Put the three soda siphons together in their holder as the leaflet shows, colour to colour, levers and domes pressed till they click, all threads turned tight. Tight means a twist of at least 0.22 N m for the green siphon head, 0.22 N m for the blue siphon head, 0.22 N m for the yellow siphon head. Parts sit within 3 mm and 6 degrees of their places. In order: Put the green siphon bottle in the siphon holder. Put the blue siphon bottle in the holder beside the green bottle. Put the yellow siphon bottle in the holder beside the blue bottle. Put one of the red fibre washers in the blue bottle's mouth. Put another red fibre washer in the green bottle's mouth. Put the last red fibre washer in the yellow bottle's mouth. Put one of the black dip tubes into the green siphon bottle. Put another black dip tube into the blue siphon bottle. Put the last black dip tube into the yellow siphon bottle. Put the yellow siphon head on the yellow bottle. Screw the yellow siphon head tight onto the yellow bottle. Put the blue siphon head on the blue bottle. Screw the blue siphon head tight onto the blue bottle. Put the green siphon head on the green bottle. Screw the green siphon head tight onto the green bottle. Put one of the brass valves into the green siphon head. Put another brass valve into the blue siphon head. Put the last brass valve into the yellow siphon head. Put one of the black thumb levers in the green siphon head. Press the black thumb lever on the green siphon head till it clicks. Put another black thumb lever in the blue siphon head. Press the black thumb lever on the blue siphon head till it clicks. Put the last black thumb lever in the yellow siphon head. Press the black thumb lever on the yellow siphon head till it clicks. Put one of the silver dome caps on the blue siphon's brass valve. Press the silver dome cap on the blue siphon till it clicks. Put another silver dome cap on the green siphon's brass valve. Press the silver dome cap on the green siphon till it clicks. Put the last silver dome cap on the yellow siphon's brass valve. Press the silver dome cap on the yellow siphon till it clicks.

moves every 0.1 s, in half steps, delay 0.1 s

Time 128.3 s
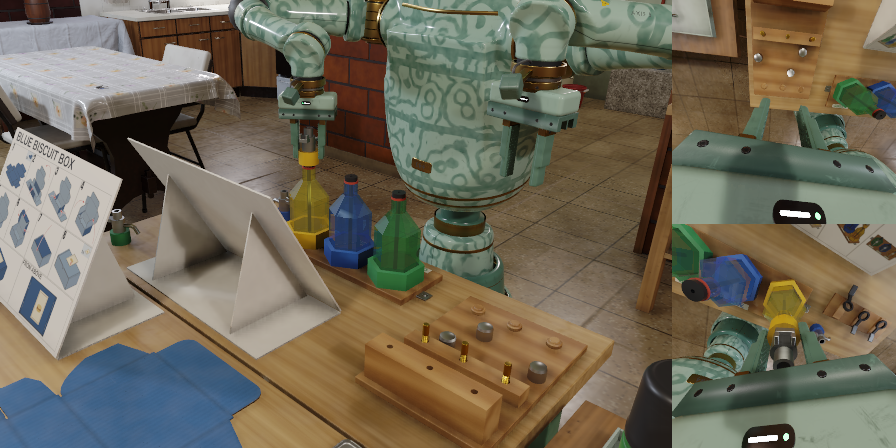C525 R484599546500600501401500512040e449533607 L564575450500600500437500577039e635529464

R500500500
hold
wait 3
R502500501500502500500
R502502501
R500504500
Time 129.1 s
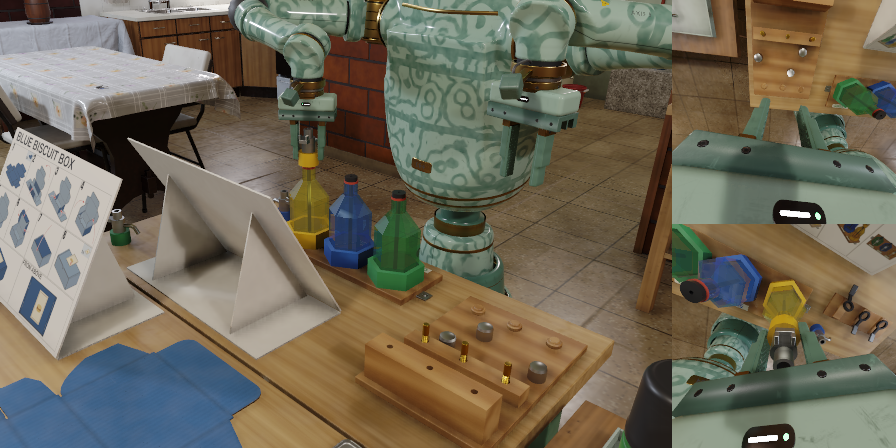C525 R484599546500600501401500513040e449533607 L564575450500600500437500577039e635529464

R500504500
R502504501
R502504501
R500504500
R500504500
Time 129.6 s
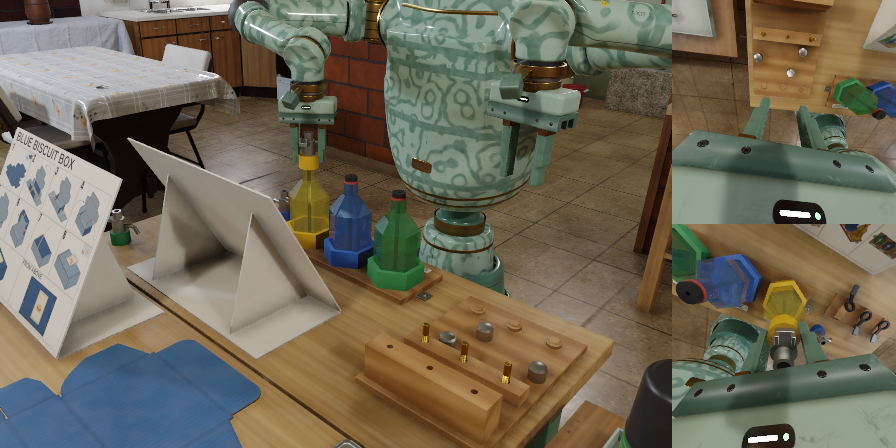C525 R484601546500600501401500513040e449534607 L564575450500600500437500577039e635529464

R500504500
R500504500
R502504501
hold
hold
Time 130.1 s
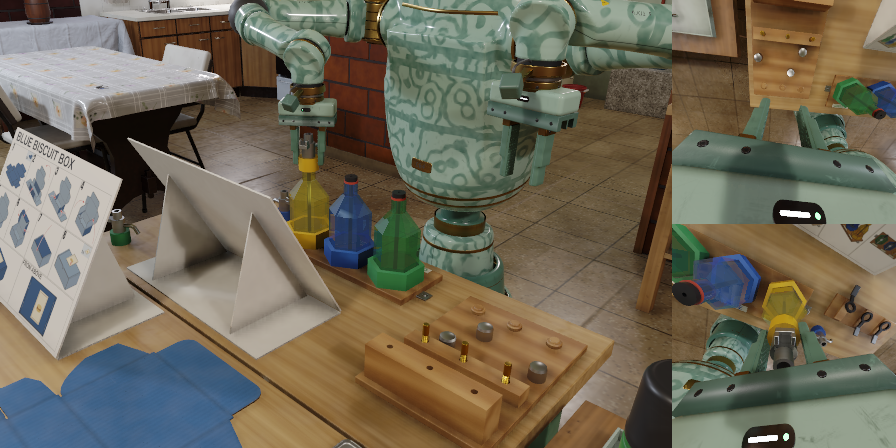C525 R484602546500600501401500513040e449535607 L564575450500600500437500577039e635529464

R500504500500542500500
R500504500500584500500
R500504500500600500500
R500504500500602500500
R500504500500602500500
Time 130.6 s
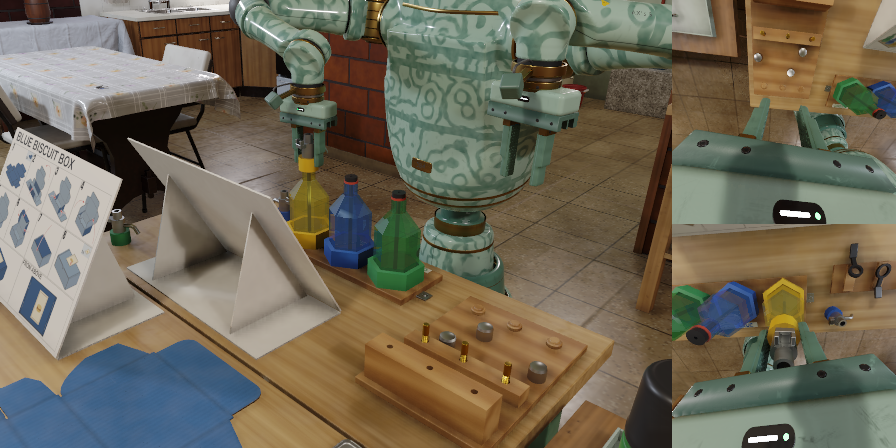C525 R484602546500600500424500565040e449531606 L564575450500600500437500577039e635529464

R500504500500602500500e506478492
R500504500500604500500
R502504501500602500500
R502504501500602500500
R500504503500596500500
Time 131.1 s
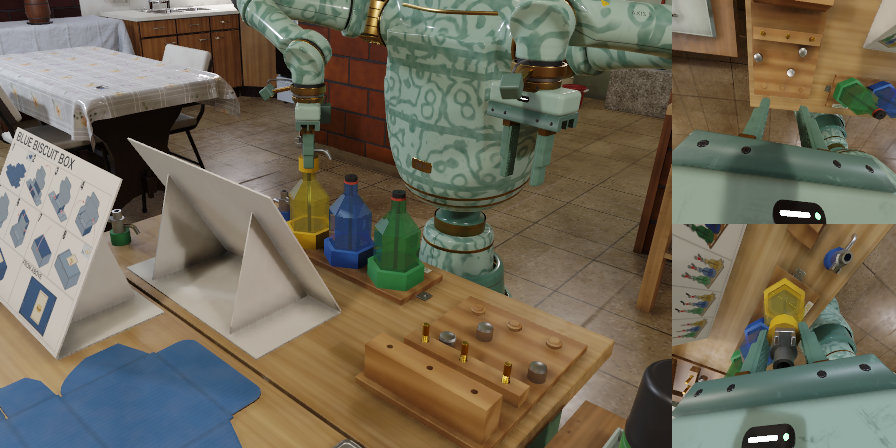C525 R484602546500600500508500600040e451523605 L564575450500600500437500577039e635529464

R500504503500560500500
R500504503500522500500
hold
R500504503500502500500
hold
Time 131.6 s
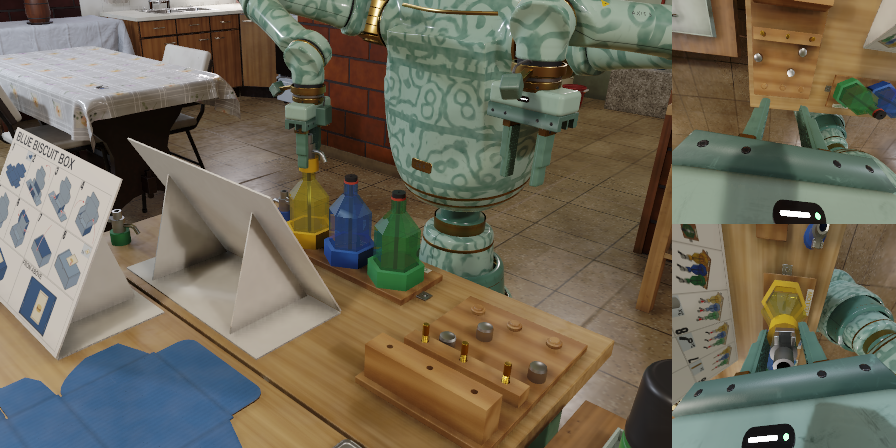C525 R484602546500600500543500591040e452519604 L564575450500600500437500577039e635529464

hold
R500498500
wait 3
R500500503500500500540
R499500502500500500540
R500500500500500500540
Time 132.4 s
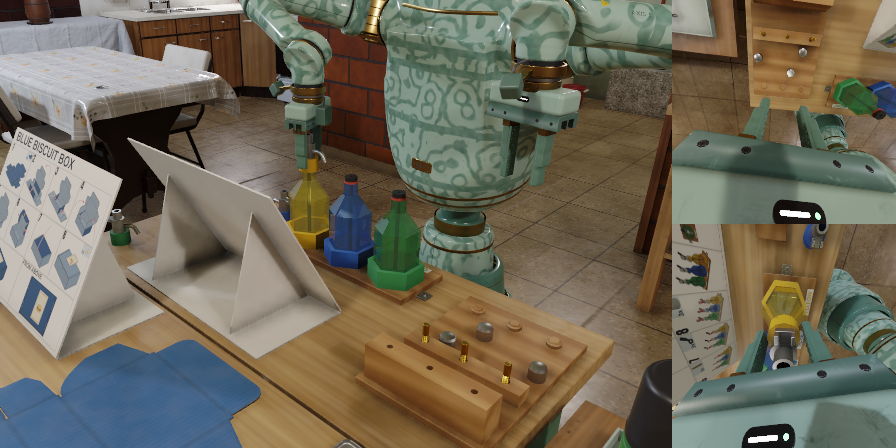C525 R484602546500600500543500590064e452519604 L564575450500600500437500577039e635529464

R502498501500500500531
R502498501
hold
R500500500500496500500
R502502501500462500500
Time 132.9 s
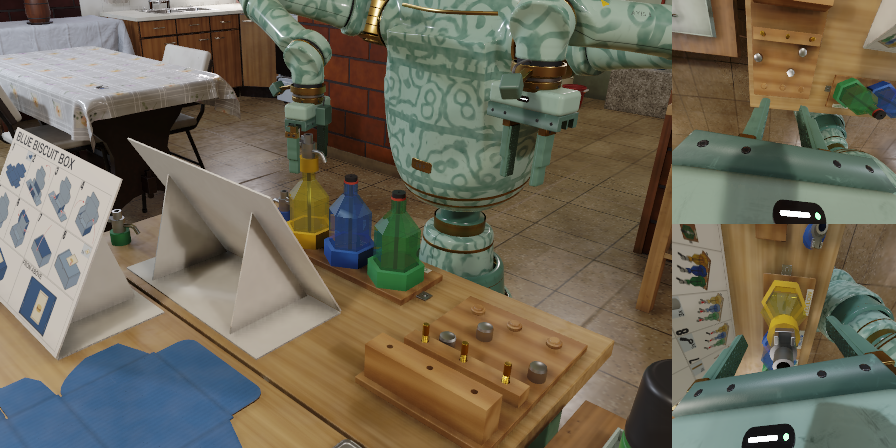C525 R484602546500600501543500590110e452519604 L564575450500600500437500577039e635529464

R502504501500418500500
R500504503500394500500
R499500502500390500500
R500498500500388500500
R500500500500390500500
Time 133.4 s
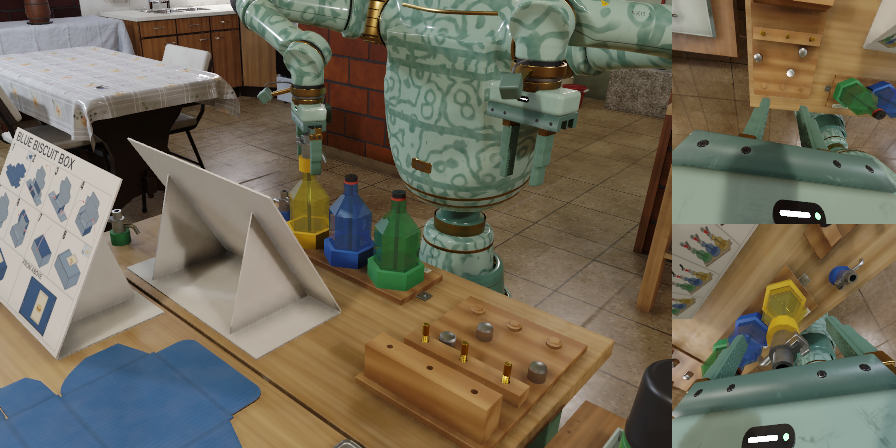C525 R484603546500600500463500593110e450525605 L564575450500600500437500577039e635529464

R502500501500390500500
R502500501500388500500
R500500500500388500500e495536506
R500500500500390500500
R500500500499390502500
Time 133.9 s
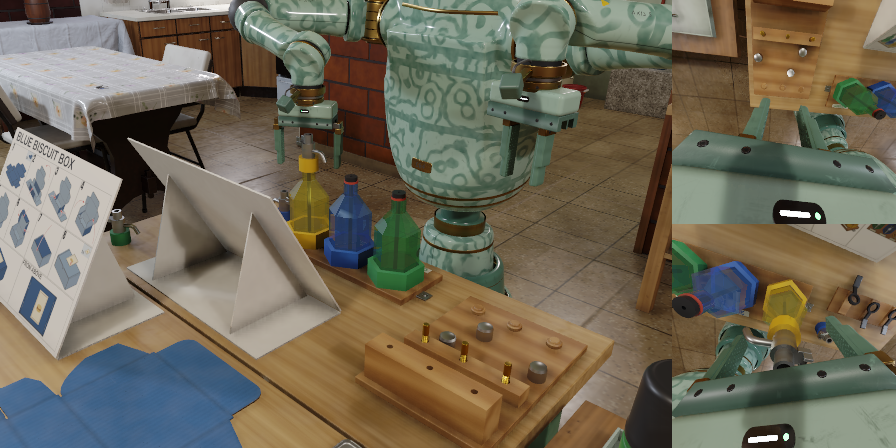C525 R484603546500600501401500515110e449534607 L564575450500600500437500577039e635529464

R500498500499388502500
R502498501502388501500
R500500503502388501500e499538504
R500500500500390500500
R500500500500388500500
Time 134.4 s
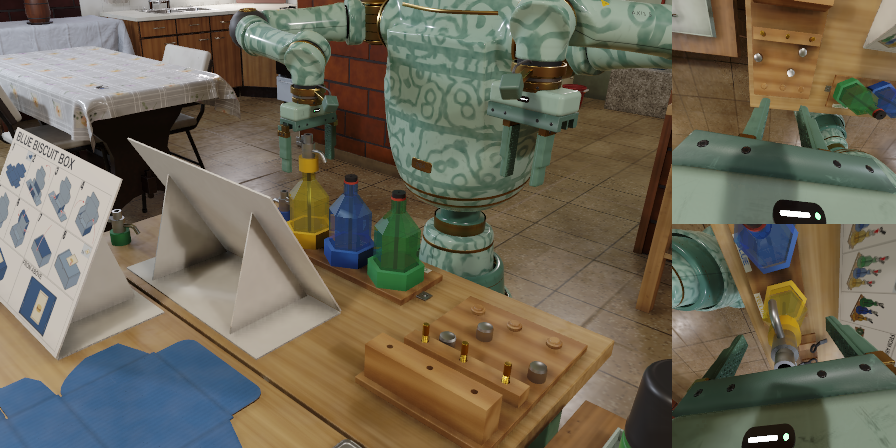C525 R484603546500600501438501422110e448542608 L564575450500600500437500577039e635529464

R500500500499388502500
R502500501499390502500
R502500501500388500500
R500498500500388500500
R499498502500390500500e507536500
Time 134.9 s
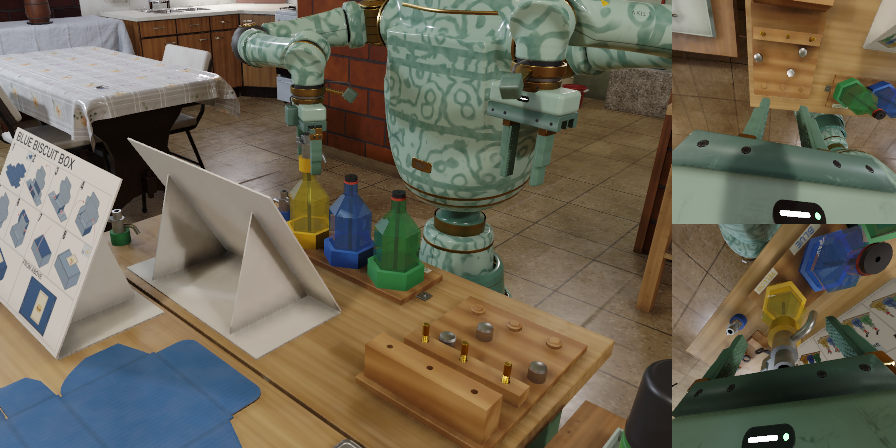C525 R484603546500600501537501407110e449551608 L564575450500600500437500577039e635529464

R499500502500390500500
R500500500500388500500
R500500500499388502500
R502500501499388502500e511536498
R502500501500388500500
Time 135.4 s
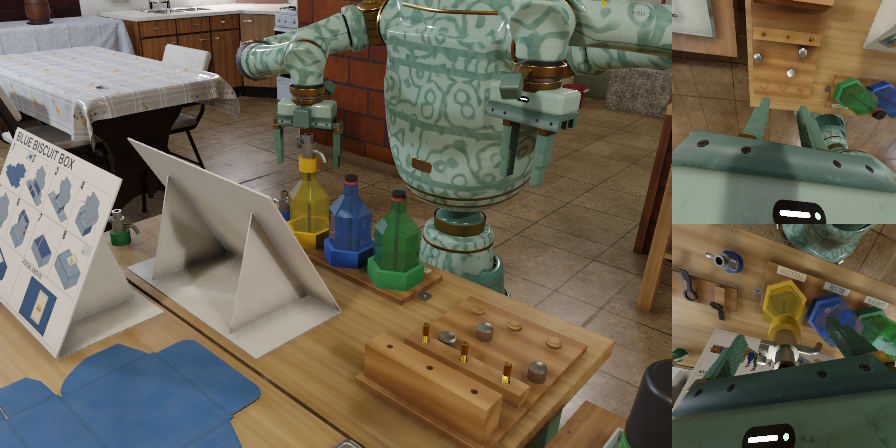C525 R483603546500600501599500485110e451559608 L564575450500600500437500577039e635529464

R500500500500390500500
R500500500500390500500e514536498
R502500501500388500500
R502500501499392502500
R499498502499426502500
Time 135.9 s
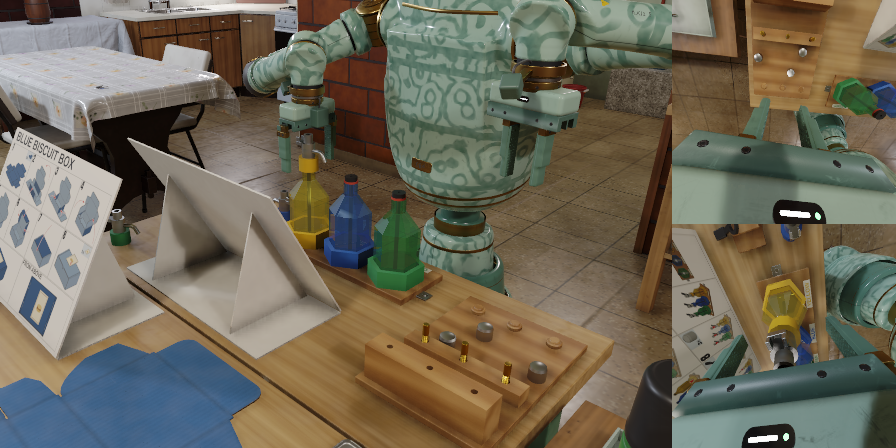C525 R484603546500600501562499578110e455569607 L564575450500600500437500577039e635529464

R499498502500470500500
R500500500
R502500501500502500460
R502500501500502500460
R500500500500500500460
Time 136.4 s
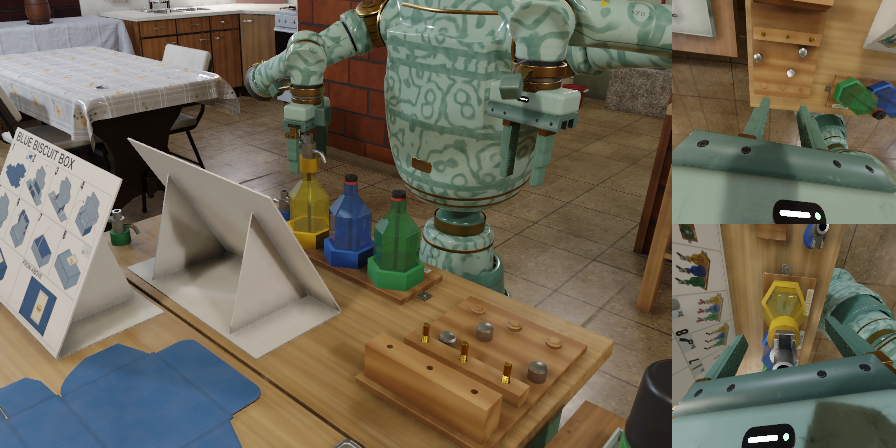C525 R484603546500600500543500590092e456572607 L564575450500600500437500577039e635529464

R500500500500500500460
R500498500500500500460
R502498501500500500460
R502498501500504500500
R502498501500536500500e496494499
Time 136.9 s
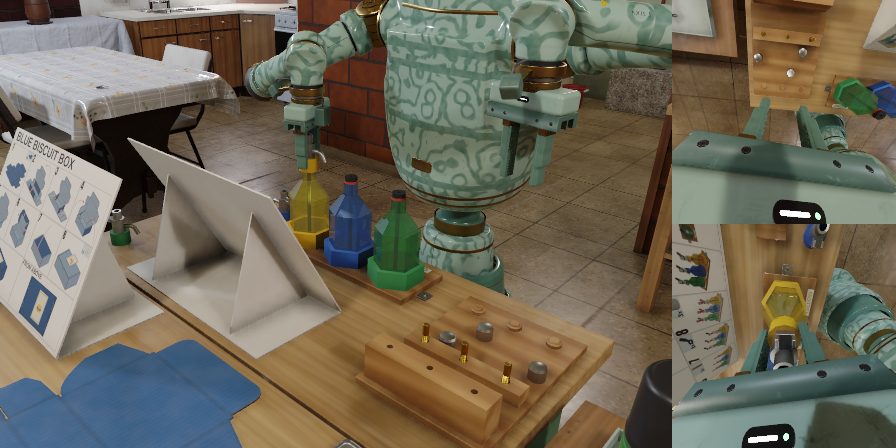C525 R484603546500600501543500590040e456572607 L564575450500600500437500577039e635529464

R500498500500576500500
R500498500500600500500
R500498500500604500500e486466502
R500498500500604500500
R500498500500606500500
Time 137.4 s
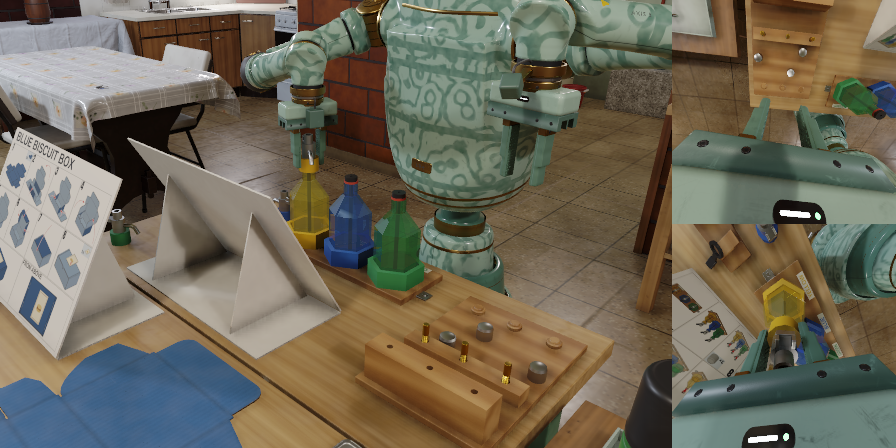C525 R484603546500600500590500545040e453566608 L564575450500600500437500577039e635529464

R500500500500604500500e490470503
R500500500500604500500
R502500501500606500500
R500500500500606500500
R500498500501604498500e493474500
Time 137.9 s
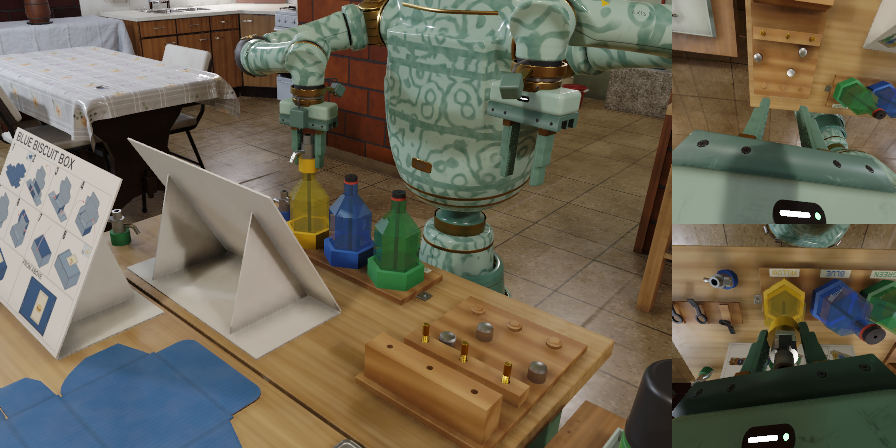C525 R484603546499600501581501442040e450557608 L564575450500600500437500577039e635529464

R500500500498604499500
R502500501498606499500
R500500500498606499500
R500500500498606499500
R500500500500604500500
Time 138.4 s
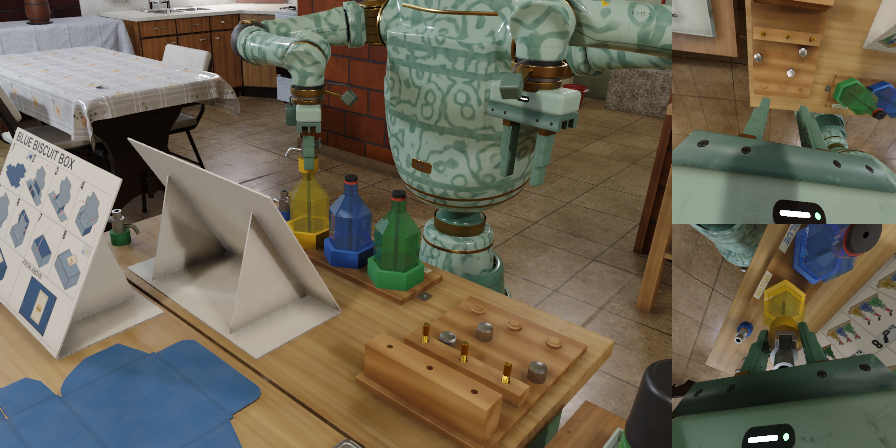C525 R484603546499600501496501400040e449549608 L564575450500600500437500577039e635529464

R500500500500604500500e498478499
R502500501498606499500
R500500503498604499500
R500500503500604500500
R500500500500604500500
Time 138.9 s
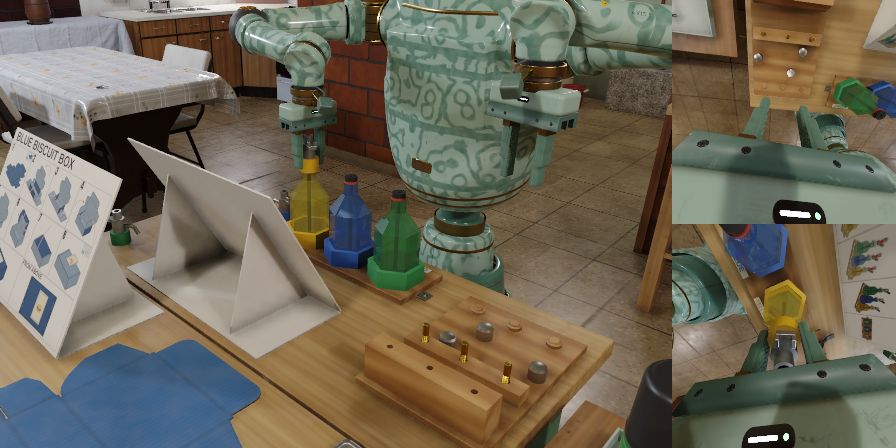C525 R484603546500600501415500447040e448541608 L564575450500600500437500577039e635529464

R500500500500604500500
R502500501500606500500
R502500501500604500500e502478497
R502500501500604500500
R502500501500604500500
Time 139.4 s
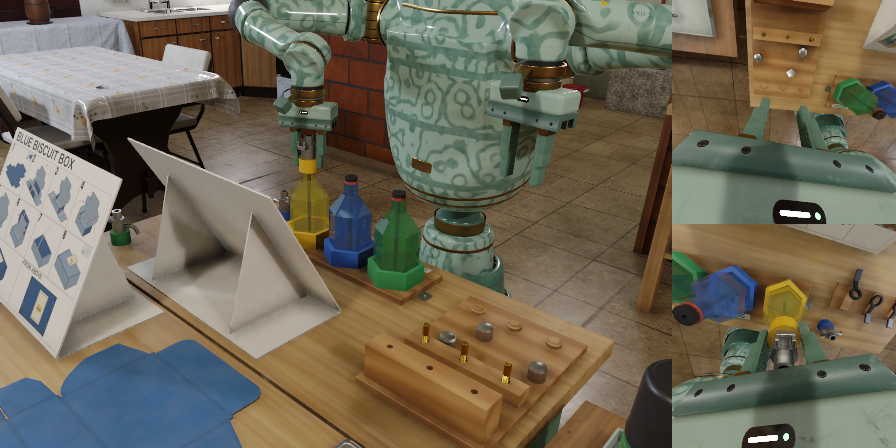C525 R484603546500600501405500532040e449533606 L564575450500600500437500577039e635529464

R502500501500604500500
R500500503500604500500
R500500503500604500500
R502500501500606500500
R502500501500606500500e509472491
